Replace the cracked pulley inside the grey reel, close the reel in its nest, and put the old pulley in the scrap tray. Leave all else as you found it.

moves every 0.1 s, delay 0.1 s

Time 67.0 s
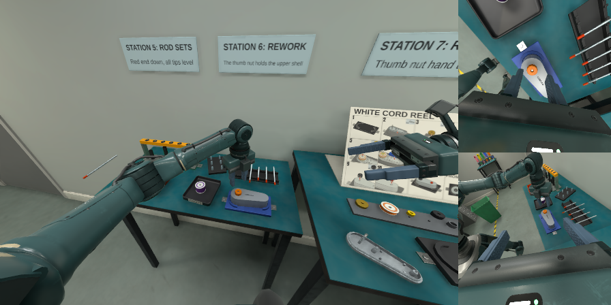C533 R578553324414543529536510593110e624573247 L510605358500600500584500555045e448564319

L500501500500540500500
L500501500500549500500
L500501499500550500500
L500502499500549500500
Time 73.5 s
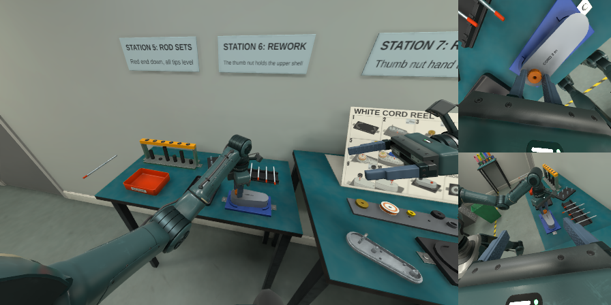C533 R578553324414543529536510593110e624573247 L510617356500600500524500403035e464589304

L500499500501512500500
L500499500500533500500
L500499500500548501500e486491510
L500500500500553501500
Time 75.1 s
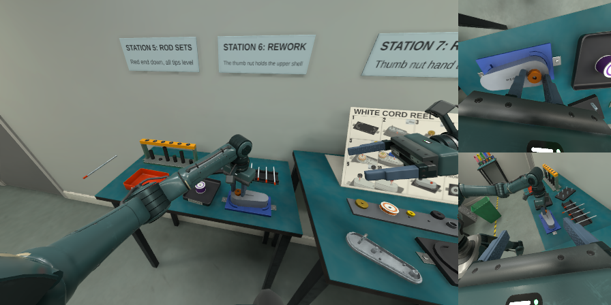C533 R578553324414543529536510593110e624573247 L510617356500600500434500575035e450576315

L500500500500553500500
L500500500500553500500
L501499500500554500500
L500500500500554500500
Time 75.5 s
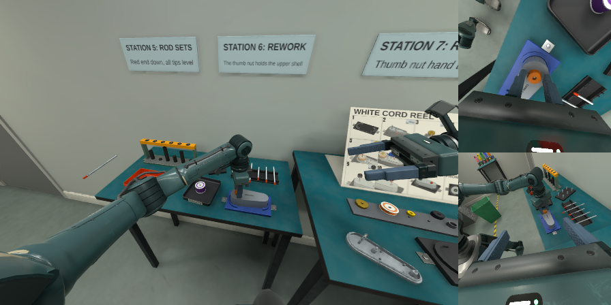C533 R578553324414543529536510593110e624573247 L511617356500600500505500600035e448573316

L500500501500554500500
L500500500500553500500
L500500500500554501500
L500500500501553501500
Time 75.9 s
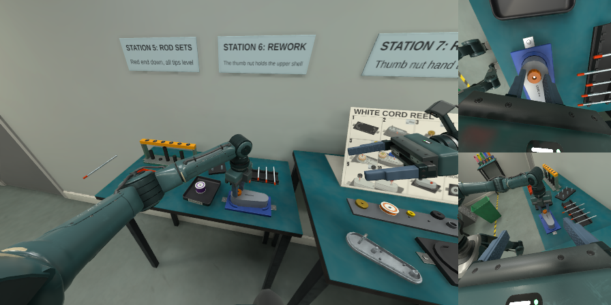C533 R578553324414543529536510593110e624573247 L511617356500600500575500567035e446569318

L500499500500553500500
L500500500500554500500
L500500501500554500500
L500500500500553500500
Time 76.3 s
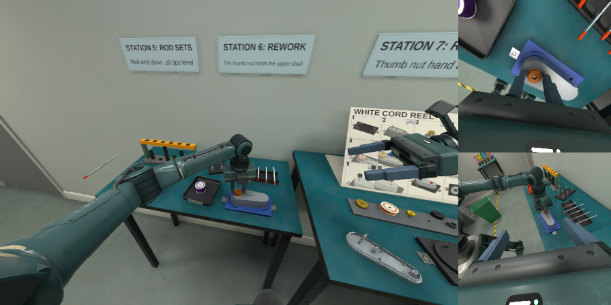C533 R578553324414543529536510593110e624573247 L511617356500600500600500494035e445567319

L500500500500542500500e497492503
L500500500500522500500
L500500500
hold
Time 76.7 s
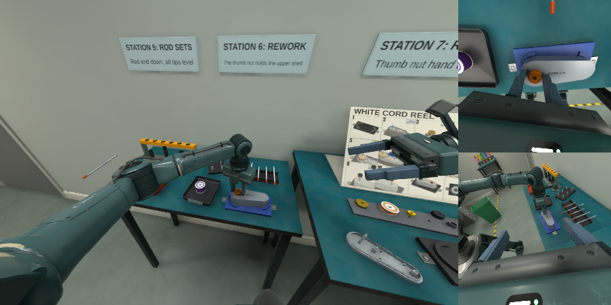C533 R578553324414543529536510593110e624573247 L511616356500600500586500449035e445564319

hold
L500500500500500500465
hold
hold
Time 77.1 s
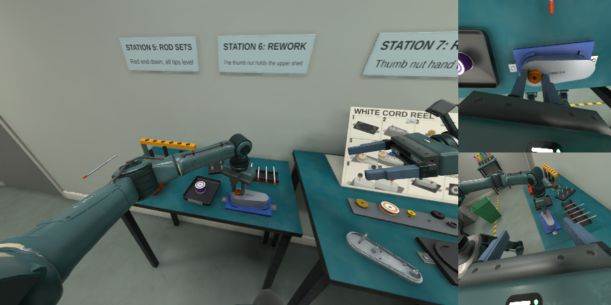C533 R578553324414543529536510593110e624573247 L511616356500600500586500449026e445564319

hold
L500500500500488500500
L500500500500467500500
L500500500500452500500
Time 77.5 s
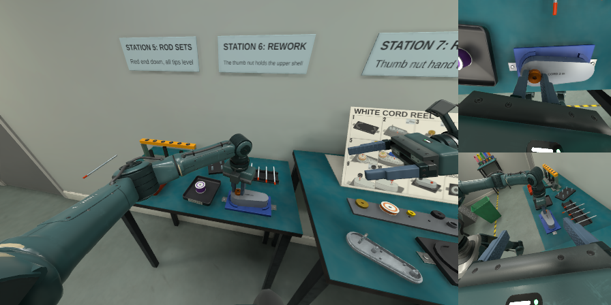C533 R578553324414543529536510593110e624573247 L511616356500600500595500468025e445565319

L500500500500447500500
L500500500500446500500
L500500500500446499500
L500500500500446499500
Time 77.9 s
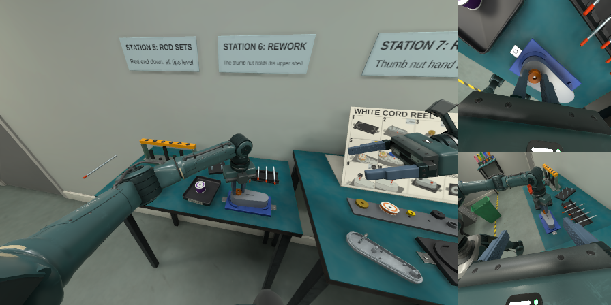C533 R578553324414543529536511593110e624573247 L510616356500600500590500543025e446568318

L500500500500446499500
L500501500500447500500
L500501500500446500500e503505498
L500501500500446500500
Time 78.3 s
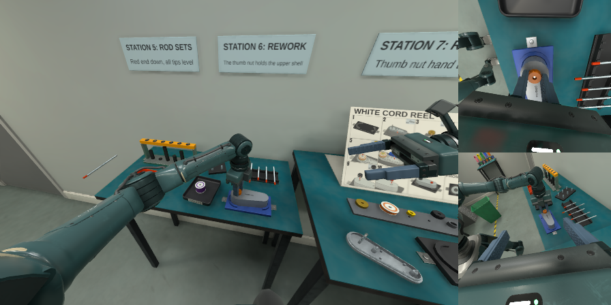C533 R578553324414543529536510593110e624573247 L511616356499600500533500594025e447571317

L500501500500446499500
L500501500500446499500
L500501500500447499500
L500501500500446500500
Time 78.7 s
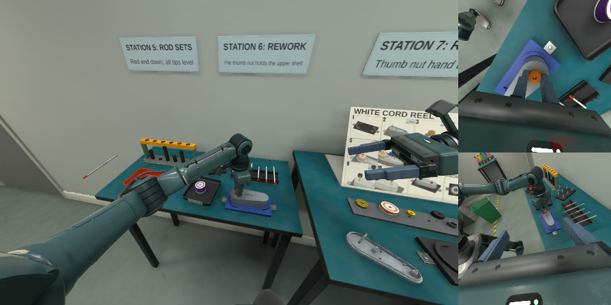C533 R578553324414543529536510593110e624573247 L511616356500600500457500590025e449575315

L500501500500446500500
L500501500501446500500
L500501500501447500500
L500501500500447500500
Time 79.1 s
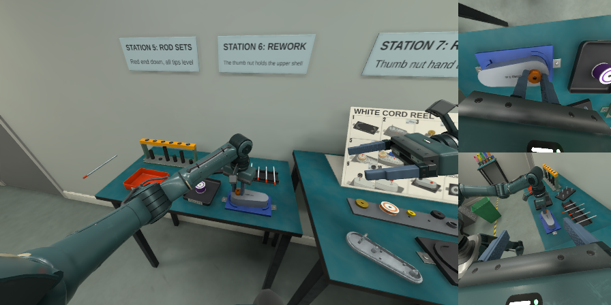C533 R578553324414543529536510593110e624573247 L511616356500600500406500533025e452579313

L500501500500447500500
L500501500500446500500e506508494
L500501500501446500500
L500502500501446500500
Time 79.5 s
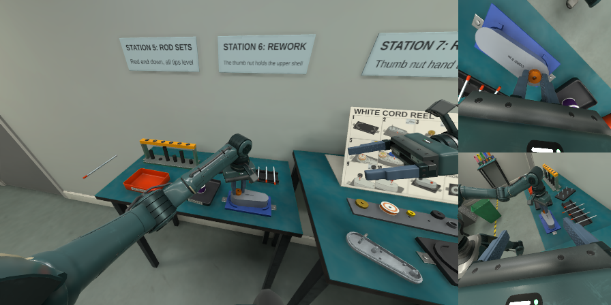C533 R578553324414543529536510593110e624573247 L511616356500600500409500458025e455583310

L500502500500446500500
L500502500500446500500
L499502500500447500500
L499502500500446500500e510508492
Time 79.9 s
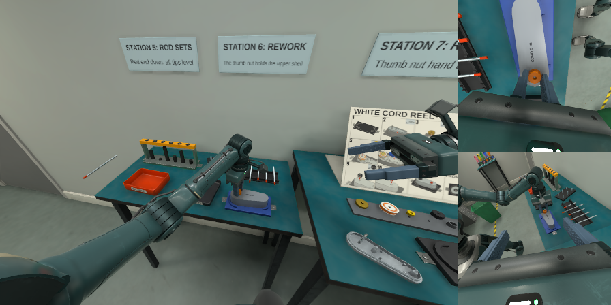C533 R578553324414543529536510593110e624573247 L511616356500600500466500406025e460587307

L499502500500446500500
L499502500500457500500
L499502500500479500500
hold
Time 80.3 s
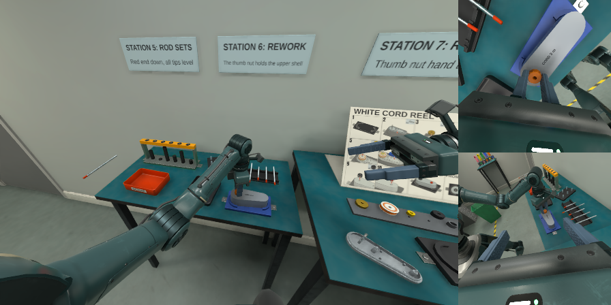C533 R578553324414542529536510593110e623573247 L511616356500600500523500403025e463589304

hold
L500502500500500500510
hold
hold
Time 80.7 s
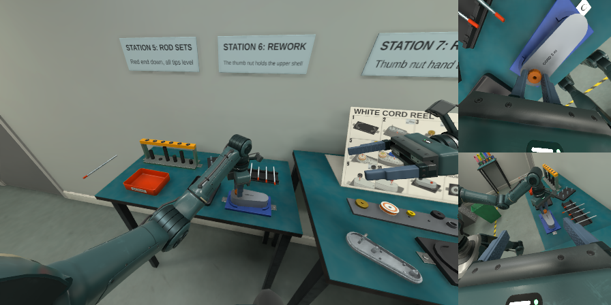C533 R578553324414543529536510593110e624573247 L511616356500600500524500403035e463589304

L500500500
L500500500500504500500
L500500500500522501500
L500499500500542501500
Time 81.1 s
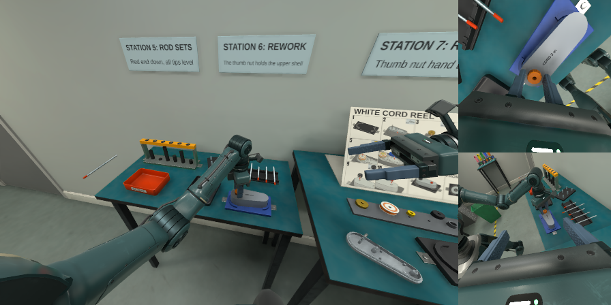C533 R578553324414543529536510593110e624573247 L511617356500600500511500401035e463588305

L500499500500552500500
L500499500500553500500e485491510
L500500500500553500500
L499500501500554500500
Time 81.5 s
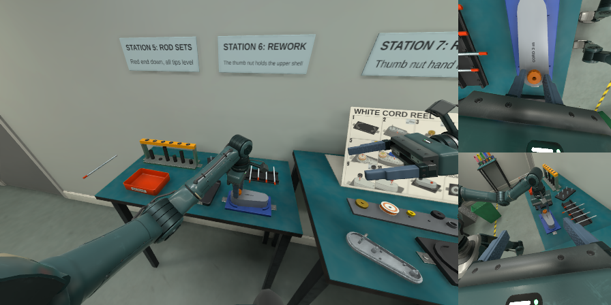C533 R578553324414543529536510593110e624573247 L511616356500600500439500421035e457585308

L500500500499554500500
L500499500500553500500
L500500500500553500500
L500500500500554500500
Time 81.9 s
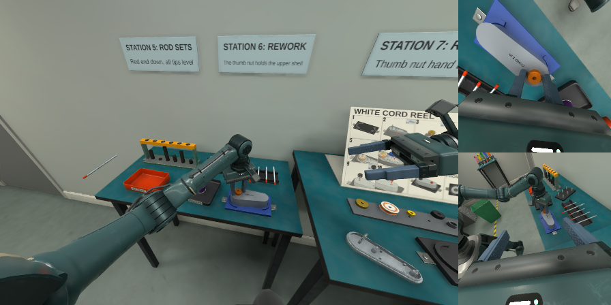C533 R578553324414543529536510593110e624573247 L511616356500600500401500487035e453581311

L500500500500554501500
L500500500500553501500
L500500500500553500500e492488507
L500500501500554500500
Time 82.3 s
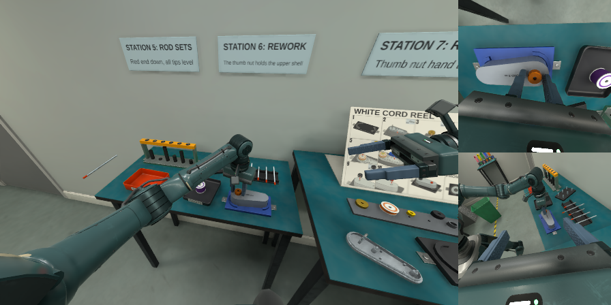C533 R578553324414542529536510593110e623573247 L511617356500600500421500561035e450577314

L500499500500554500500
L500500500500554501500
L500500500500554501500
L500500500500554500500
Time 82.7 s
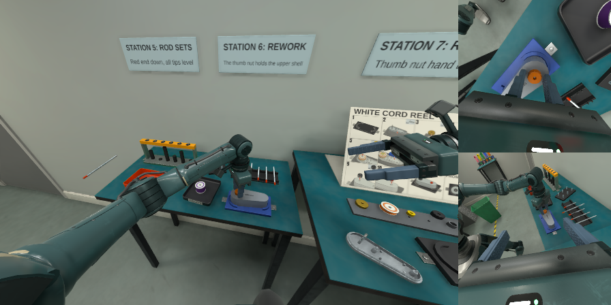C533 R578553324414543529536510593110e624573247 L511617356499600500487499599035e448573316

L500500500500554500500
L500500500500554500500
L500499500500554501500
L500500500500554501500
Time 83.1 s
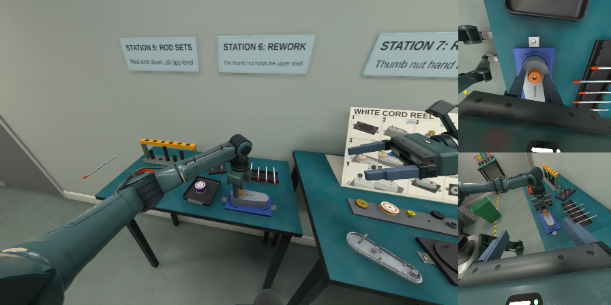C533 R578553324414543529536510593110e624573247 L510617356500600500561500579035e446570317

L500500500500553500500
L500500500500554500500
L500500500500554500500
L500499501500554501500
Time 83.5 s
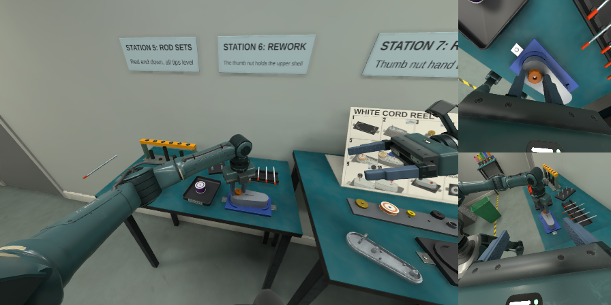C533 R578553324414543529536510593110e624573247 L511617356500600500599500513035e445567318

L500500501500553501500
L501500500500550500500e498491503
L500500500500532500500
L500500500500512500500
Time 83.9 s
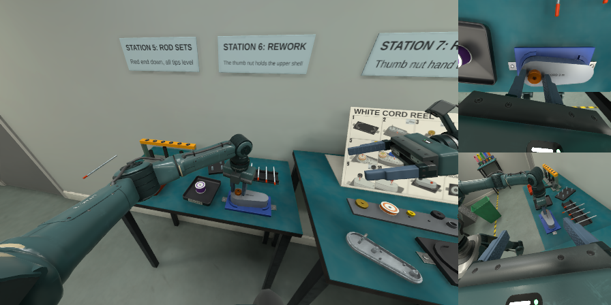C533 R578553324414543529536510593110e624573247 L510617356499600500586501449035e445564319

hold
hold
L500500500500500500465
hold
hold
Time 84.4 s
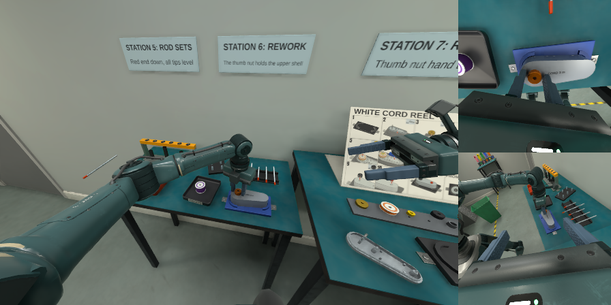C533 R578553324414543529536510593110e624573247 L511617356500600500585500448027e445564319

hold
L500500500500496500500
L500500500500478499500
L500500500500458499500
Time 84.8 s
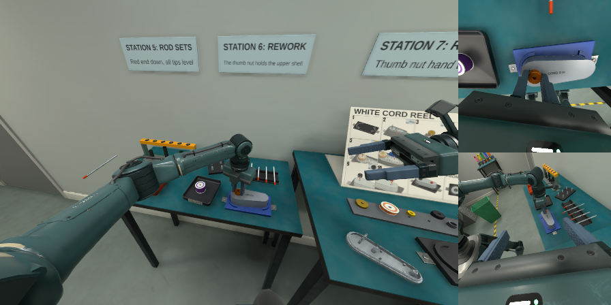C533 R578553324414543529536510593110e624573247 L511617356500600500588500453025e445565319

L500500500500448500500
L500500499500447500500
L500500499500446499500
L500500500500446499500
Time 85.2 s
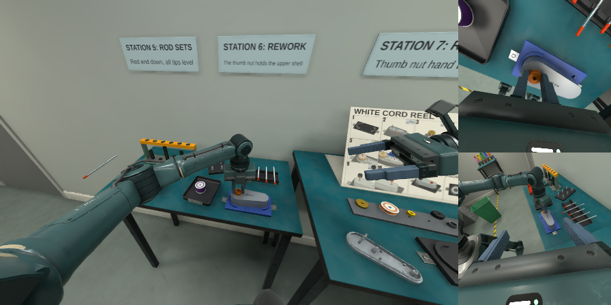C533 R578553324414543529536511593110e623573247 L511616356500600501597500524025e445568318

L500500500500446499500
L500500500500446500500
L500500500500446500500e503505498
L500500500500446499500
